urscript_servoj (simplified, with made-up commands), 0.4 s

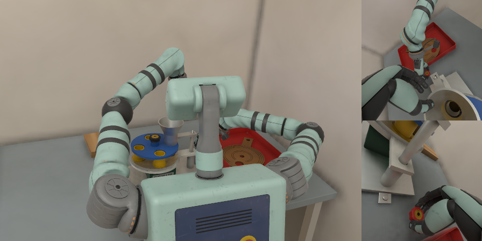R joints 80 71 -63 98 107 -59 11, 594 -194 35, 0 0 -100, 65 76 0, 22, tips 12 21 104, 21 57 105, 5 56 105. L joints 122 21 -61 50 139 -116 28, 552 -76 236, -17 32 -93, -29 89 35, 22, tips 12 -22 104, 20 -57 105, 6 -57 105. Torso joints 143. Base. Camera -572 301 812, 84 -28 -45, -29 -95 5
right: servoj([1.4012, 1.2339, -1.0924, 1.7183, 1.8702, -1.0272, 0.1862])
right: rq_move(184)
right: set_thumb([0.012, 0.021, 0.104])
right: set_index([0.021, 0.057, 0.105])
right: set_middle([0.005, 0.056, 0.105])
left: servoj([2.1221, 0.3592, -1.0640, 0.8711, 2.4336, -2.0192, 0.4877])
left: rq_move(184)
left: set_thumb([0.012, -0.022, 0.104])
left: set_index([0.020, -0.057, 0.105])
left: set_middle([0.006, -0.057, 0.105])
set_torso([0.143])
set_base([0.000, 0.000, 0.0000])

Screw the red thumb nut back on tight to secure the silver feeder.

right: servoj([1.4051, 1.2361, -1.0908, 1.7193, 1.8746, -1.0321, 0.1879])
right: rq_move(230)
right: set_thumb([0.014, 0.039, 0.099])
right: set_index([0.019, 0.046, 0.102])
right: set_middle([0.005, 0.048, 0.102])
left: servoj([2.1270, 0.3554, -1.0633, 0.8617, 2.4338, -2.0219, 0.4855])
left: rq_move(183)
left: set_thumb([0.013, -0.021, 0.104])
left: set_index([0.020, -0.056, 0.105])
set_base([0.000, 0.000, -0.0005])
